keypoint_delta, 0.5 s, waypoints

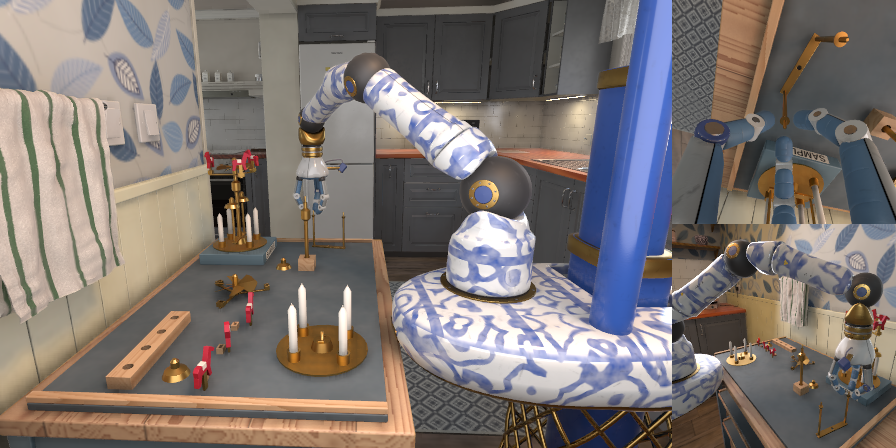R -68 244 1143, 0 100 0, -24 0 -97, 22, tips 0 -19 146, 17 10 147, -17 10 146. Camera 1191, 0 25 97, 100 1 0

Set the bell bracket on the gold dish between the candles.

R500519500500499504498499496t500500500i500500500m500500500
